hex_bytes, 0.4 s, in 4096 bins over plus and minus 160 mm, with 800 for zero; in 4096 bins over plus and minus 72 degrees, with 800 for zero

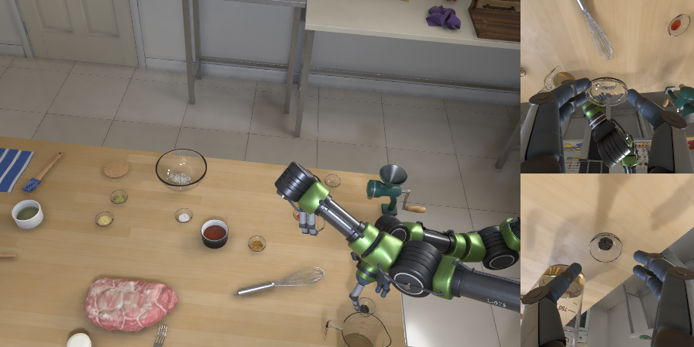R 385 1342 749, 14 97 -22, 84 0 54, 74, tips 0 -46 145, 12 45 146, -12 45 146. L 205 1131 865, 25 97 -8, 32 0 95, 51, tips 0 35 145, 12 -31 147, -12 -34 147. Base. Camera 1412, 4 74 68, 100 -5 0

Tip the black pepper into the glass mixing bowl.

8777E79878037FE80E84480086480080079E80080079E800800800800800800800B76800800800800800800800800800800800800
